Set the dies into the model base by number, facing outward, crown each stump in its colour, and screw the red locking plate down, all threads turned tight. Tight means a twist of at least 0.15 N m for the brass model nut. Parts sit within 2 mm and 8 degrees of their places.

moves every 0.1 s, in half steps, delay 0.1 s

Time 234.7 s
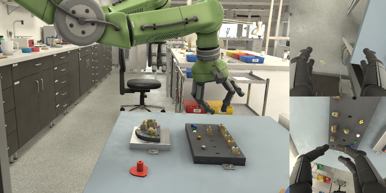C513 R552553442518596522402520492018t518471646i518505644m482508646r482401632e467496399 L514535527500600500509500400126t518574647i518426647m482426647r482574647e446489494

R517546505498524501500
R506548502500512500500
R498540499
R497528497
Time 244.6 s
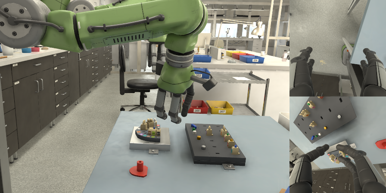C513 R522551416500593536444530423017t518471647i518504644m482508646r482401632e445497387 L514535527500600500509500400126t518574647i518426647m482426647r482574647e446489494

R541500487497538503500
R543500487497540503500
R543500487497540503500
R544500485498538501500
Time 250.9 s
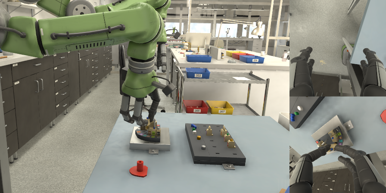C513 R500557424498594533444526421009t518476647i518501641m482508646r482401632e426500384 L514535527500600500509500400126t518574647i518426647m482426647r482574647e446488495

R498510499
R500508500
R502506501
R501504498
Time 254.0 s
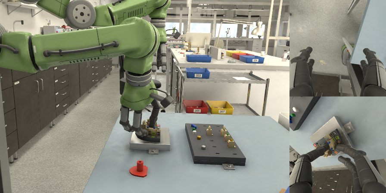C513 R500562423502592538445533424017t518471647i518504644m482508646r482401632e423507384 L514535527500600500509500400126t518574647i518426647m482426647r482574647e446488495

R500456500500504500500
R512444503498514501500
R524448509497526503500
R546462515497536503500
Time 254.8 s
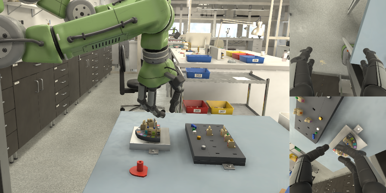C513 R514551428510594534421528446018t518470647i518504644m482508646r482401632e433506386 L514535527500600500509500400126t518574647i518426647m482426647r482574647e446488495

R565500519497540503500 L496498499
R566500517497540503500
R568500517497542503500
R568500517497542503500
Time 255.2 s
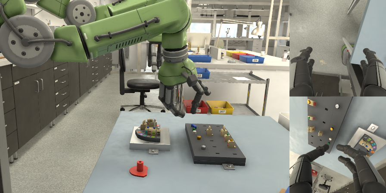C513 R529551431516595527408524470018t518470647i518504644m482508646r482401632e445506390 L514535527500600500509500400126t518574647i518426647m482426647r482574647e446488494

R566502517497540503500
R558516514497540503500
R547534511497538503500
R527546506498528501500
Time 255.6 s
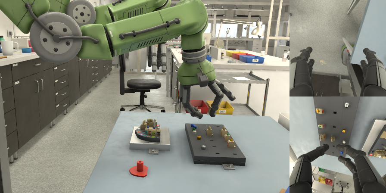C513 R542554435519596520402520497018t518470647i518504644m482508646r482401632e457504395 L514535527500600500509500400126t518574647i518426647m482426647r482574647e446488494

R510550501500516500500
R499544498500506500500
R497530497
R499516498
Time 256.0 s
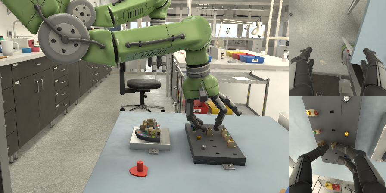C513 R545563435520596517402519508018t518470647i518504644m482508646r482401632e460505396 L514535527500600500509500400126t518574647i518426647m482426647r482574647e445489494

hold
hold
hold
R496498499t500505500i500495496
hold
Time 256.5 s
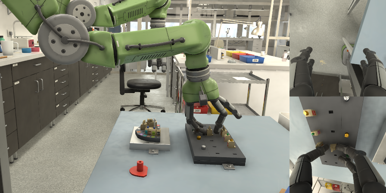C513 R545565435520596517402519507018t518470647i518504644m482508646r482401632e460505396 L514535527500600500509500400126t518574647i518426647m482426647r482574647e446488494

hold
Rt500503499i500496497
Rt500505498i500495496
Rt500507498i500494496
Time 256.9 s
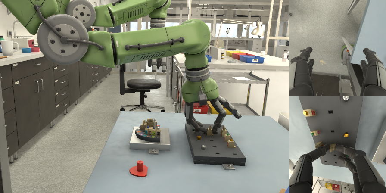C513 R545565435521596517402520507011t518474647i518501641m482508646r482401632e460505396 L514535527500600500509500400126t518574647i518426647m482426647r482574647e446488494

Rt500508498i500493496
Rt500509498i500492496
Rt500510498i500491496
hold
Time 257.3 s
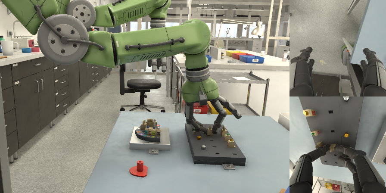C513 R545565435521596517402520507009t518475646i518500640m482508646r482401632e460505396 L514535527500600500509500400126t518574647i518426647m482426647r482574647e446488494

hold
R498482499
R496460499500498500500
R493436496501488498500
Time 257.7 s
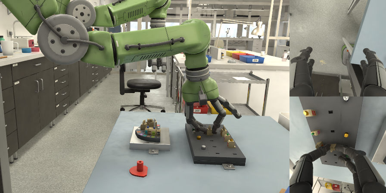C513 R545564435520596517402519507009t518476647i518501641m482508646r482401632e460505396 L514535527500600500509500400126t518574647i518426647m482426647r482574647e446488494

R481424495501478498500
R449440488501468498500
R418464483501462498500
R398486479501460498500
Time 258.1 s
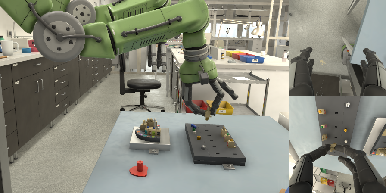C513 R540551434519596520402521494009t518476647i518501641m482508646r482401632e457504395 L514535527500600500509500400126t518574647i518426647m482426647r482574647e446488494

R393496480501460498500
R391502480501458498500
R393502480500458500500
R401502482500460500500
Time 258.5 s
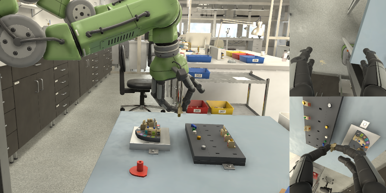C513 R519549430515596526409523467009t518476647i518501641m482508646r482401632e439506388 L514535527500600500509500400126t518574647i518426647m482426647r482574647e446488494

R409506483500464500500
R430518484501470498500
R451530488502474499500
R475532493502482501500
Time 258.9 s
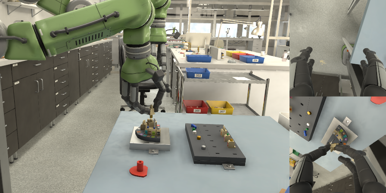C513 R501551427509595529420524445009t518476647i518501641m482508646r482401632e424505383 L514535527500600500509500400126t518574647i518426647m482426647r482574647e446488495

R490528497499490502500
hold
R500506500
hold
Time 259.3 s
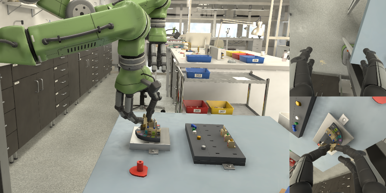C513 R498556427506595530425524438009t518476647i518501641m482508646r482401632e422506382 L514535527500600500509500400126t518574647i518426647m482426647r482574647e446488495

hold
R496498499
hold
hold
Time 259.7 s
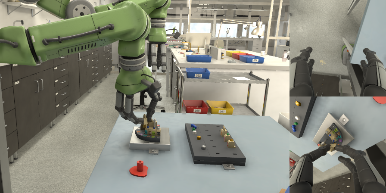C513 R498556427506595530425524438009t518476647i518501641m482508646r482401632e422506382 L514535527500600500509500400126t518574647i518426647m482426647r482574647e446488494

R498498499
hold
hold
hold
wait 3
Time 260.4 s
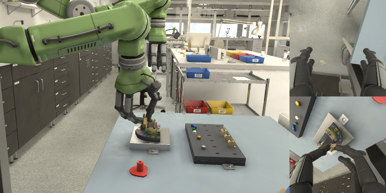C513 R498556427506595530425524438009t518476647i518501641m482508646r482401632e422506382 L514535527500600500509500400126t518574647i518426647m482426647r482574647e446488494

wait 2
R498502499501500498500
R498506499502502499500
R498508499
R498510499502502499500
R500510500
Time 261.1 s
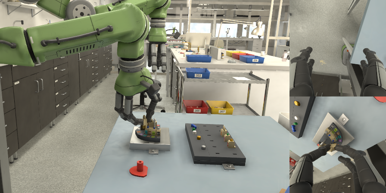C513 R498557427507595530425525439009t518476647i518501641m482508646r482401632e421506382 L514535527500600500509500400126t518574647i518426647m482426647r482574647e446488494

R500508500
R501506498
R501504498
R501504498
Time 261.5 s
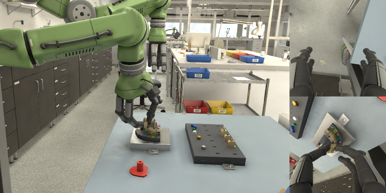C513 R498559427508595531425526440009t518476647i518501641m482508646r482401632e421506382 L514535527500600500509500400126t518574647i518426647m482426647r482574647e446488494

R499504498
R499506498
R498506499501500498500
R498508499503500497500
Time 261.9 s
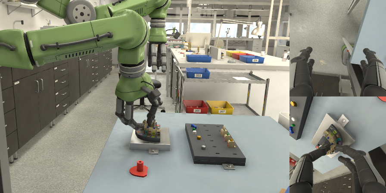C513 R499560427508595531425526440009t518476647i518501641m482508646r482401632e421506382 L514535527500600500509500400126t518574647i518426647m482426647r482574647e446488494

R496508499506500493500
R495506496506500493500
R495504496e487510496 Le500498500
R497502497503500497500
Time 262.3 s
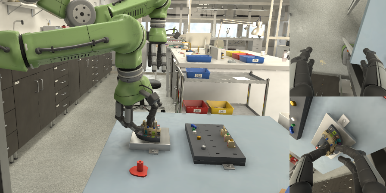C513 R498562427511594534426530440009t518476647i518501641m482508646r482401632e418506381 L514535527500600500509500400126t518574647i518426647m482426647r482574647e446488494

hold
R498500499500500500500
hold
hold
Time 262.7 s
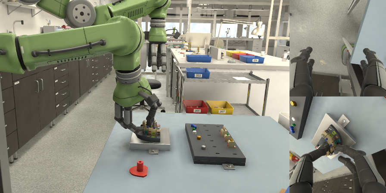C513 R498562426512593535426532441009t518476647i518501641m482508646r482401632e418508381 L514535527500600500509500400126t518574647i518426647m482426647r482574647e446488494

Rt500490500i500505504
Rt500485499i500507504
Rt500485498i500508504
Rt500494499i500504502
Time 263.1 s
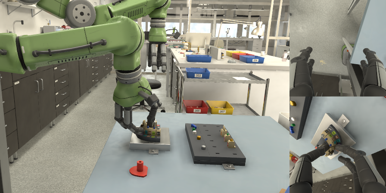C513 R498562426512593535426531440019t518468647i518503644m482508646r482401632e418508381 L514535527500600500509500400126t518574647i518426647m482426647r482574647e446488494

Rt500503501i500499500
Rt500506502i500498500
Rt500505501i500496499
Ri500498499
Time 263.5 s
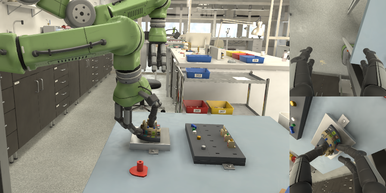C513 R498562426512593535426531441021t518468647i518505645m482508646r482401632e418508381 L514535527500600500509500400126t518574647i518426647m482426647r482574647e446488494

hold
Ri500501500
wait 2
R498480499
R502458499500502500500
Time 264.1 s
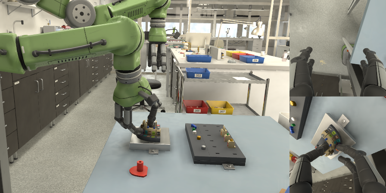C513 R498562426512593535426531440018t518470647i518504644m482508646r482401632e418508381 L514535527500600500509500400126t518574647i518426647m482426647r482574647e446488494

R518444503499510502500
R540442507499522504500
R571460512499530504500
R595486517498536506500
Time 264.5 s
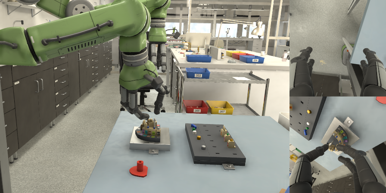C513 R504551427514593533420530448019t518470647i518504644m482508646r482401632e422507382 L514535527500600500509500400126t518574647i518426647m482426647r482574647e446488494

R609498518498538506500
R612500517496538505500
R610500515496538505500
R608500516496538505500
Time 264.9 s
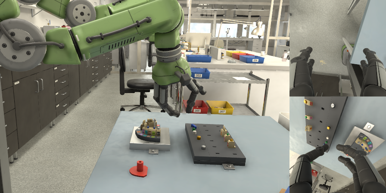C513 R527551431517595527408525471019t518470647i518504644m482508646r482401632e441508389 L514535527500600500509500400126t518574647i518426647m482426647r482574647e446488494

R606500515499538504500
R602504514499538504500
R585520509497536503500
R560538507497530503500
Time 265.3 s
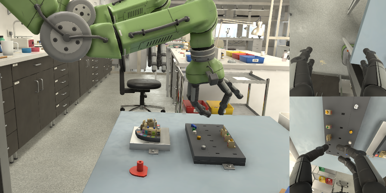C513 R548552434519596521402521496019t518470647i518504644m482508646r482401632e462504396 L514535527500600500509500400126t518574647i518426647m482426647r482574647e445488494

R530550502498518499500
R508552500501508498500
R497544497
R497528497
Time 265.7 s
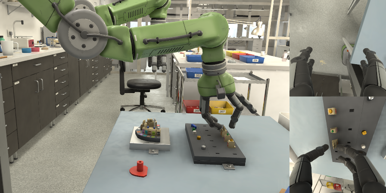C513 R555562435520596517402519507019t518470647i518504644m482508646r482401632e469502398 L514535527500600500509500400126t518574647i518426647m482426647r482574647e445488494

R499514498
hold
R498500499
hold
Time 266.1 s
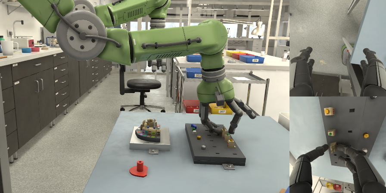C513 R555565434521596518402520507019t518470647i518504644m482508646r482401632e469503398 L514535527500600500509500400126t518574647i518426647m482426647r482574647e445488494

Rt500508500i500495496
hold
Rt500506500
Rt500504499i500496497
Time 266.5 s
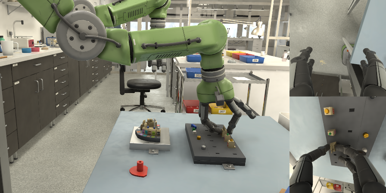C513 R555565435521596518402520507011t518475647i518501642m482508646r482401632e468503398 L514535527500600500509500400126t518574647i518426647m482426647r482574647e445488494

Rt500506498i500494496
Rt500509497i500493495
Rt500510497i500491495
Rt500511497i500490494
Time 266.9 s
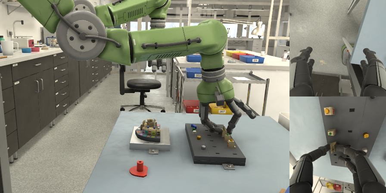C513 R555565435521596518402520507009t518476647i518501641m482508646r482401632e468503398 L514535527500600500509500400126t518574647i518426647m482426647r482574647e445488494

Rt500512497i500489495
hold
hold
R496482499e502484501
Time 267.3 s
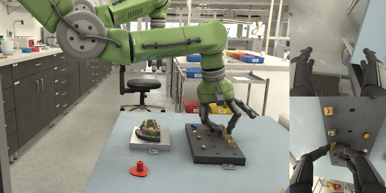C513 R555565435521596518402520507008t518477647i518501641m482508646r482401632e468503398 L514535527500600500509500400126t518574647i518426647m482426647r482574647e445488494

R496464499
R496438499500498500500
R485430496500494500500
R454438495501490498500
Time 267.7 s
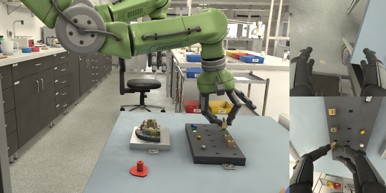C513 R554556435521596518402520506008t518477647i518501642m482508646r482401632e468501398 L514535527500600500509500400126t518574647i518426647m482426647r482574647e445487494

R417460493501488498500
R392482492499486498500
R386492493499486498500
R383500494501486498500
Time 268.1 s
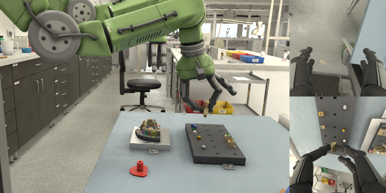C513 R538549433521596519403522498008t518477647i518501642m482508646r482401632e456504395 L514535527500600500509500400126t518574647i518426647m482426647r482574647e445487494

R383500494501486498500
R386502493500486500500
R390502492500486500500
R398502492501486498500
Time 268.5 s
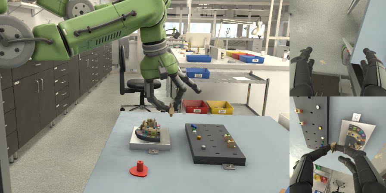C513 R514549432521595521404524489008t518477647i518501642m482508646r482401632e436506387 L514535527500600500509500400126t518574647i518426647m482426647r482574647e445487494

R410504493501488498500
R433516495500492500500
R457528496500494500500
R480532498500494500500
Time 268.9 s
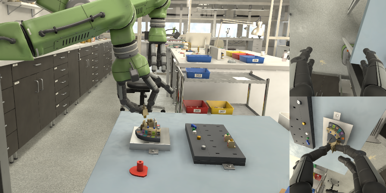C513 R498551431521595523405525482008t518477647i518501642m482508646r482401632e421505379 L514535527500600500509500400126t518574647i518426647m482426647r482574647e446487494

R492526500
R498514499
hold
hold
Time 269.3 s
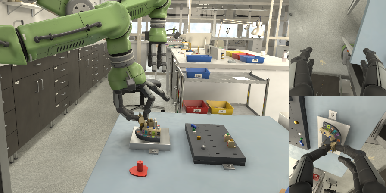C513 R497556431520595523405525480008t518477647i518501642m482508646r482401632e419506377 L514535527500600500509500400126t518574647i518426647m482426647r482574647e446487494

hold
hold
hold
R500500500
hold
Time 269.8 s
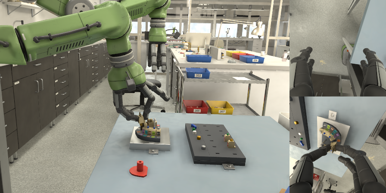C513 R497556431520595523405525480008t518477647i518501642m482508646r482401632e419506377 L514535527500600500509500400126t518574647i518426647m482426647r482574647e446487494

hold
R498500499499500504500
R502502501497502510500
R504506501497504512500
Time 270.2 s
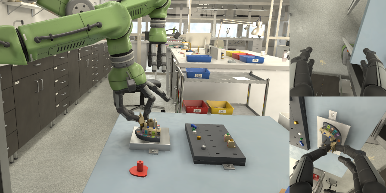C513 R497556431519595523405524479008t518477647i518501642m482508646r482401632e419506377 L514535527500600500509500400126t518574647i518426647m482426647r482574647e446487494

R504508501
R500508500
R498508499
R498506499
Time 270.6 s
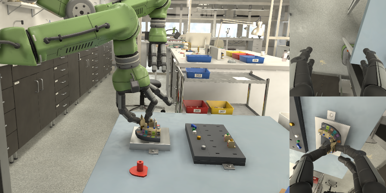C513 R498558432515597521404519481008t518477647i518501642m482508646r482401632e422506380 L514535527500600500509500400126t518574647i518426647m482426647r482574647e446487494

R500504500
R502502501
R504502501
R504502501
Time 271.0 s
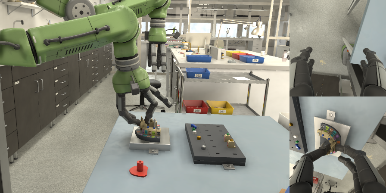C513 R498559432515597521404519481008t518477647i518501642m482508646r482401632e423507380 L514535527500600500509500400126t518574647i518426647m482426647r482574647e445487494

hold
R501500498
R499502498
R498504499
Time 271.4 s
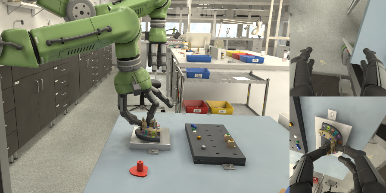C513 R499559432515597521404519481008t518477647i518501642m482508646r482401632e423507380 L514535527500600500509500400126t518574647i518426647m482426647r482574647e445487494

R496508499501500498500
R496510499502500494500
R496510499502500492500
R496508499504500493500
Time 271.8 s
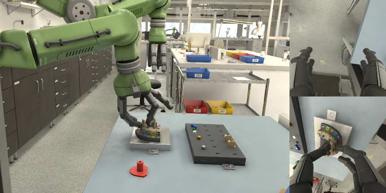C513 R499561432516596522404521481008t518477647i518501642m482508646r482401632e422507379 L514535527500600500509500400126t518574647i518426647m482426647r482574647e445487494

R496506499504500495500
R497502497501500496500
hold
hold
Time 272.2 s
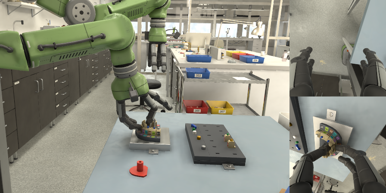C513 R499562432520595523405525481008t518477647i518501642m482508646r482401632e420507378 L514535527500600500509500400126t518574647i518426647m482426647r482574647e445487494

R498500499
hold
Rt500489500i500503502
Rt500485499i500505503
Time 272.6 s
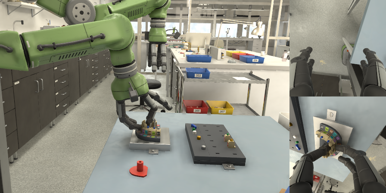C513 R499562432520595523405525481008t518477647i518501642m482508646r482401632e420507378 L514535527500600500509500400126t518574647i518426647m482426647r482574647e445487494

Rt500485499i500506504
Rt500493499i500503502
Rt500498501i500499500
Rt500503502i500496498
